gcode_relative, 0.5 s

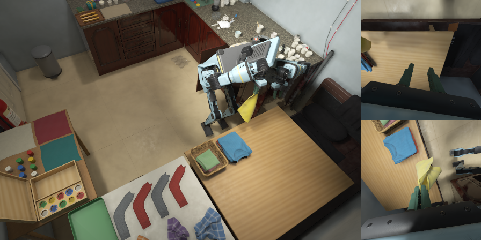R 487 -102 1174, 17 0 -99, -99 1 -17, 4. L 463 171 990, 34 -2 -94, 8 100 1, 36. Base. Camera 1269 -989 2361, -52 22 -83, 36 93 3

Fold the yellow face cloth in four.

T1 G91 G1 X0.0 Y0.0 Z0.0 A0.0 B0.0 C0.0 S0.0
M100 (base) 35.6 0.1 1.7
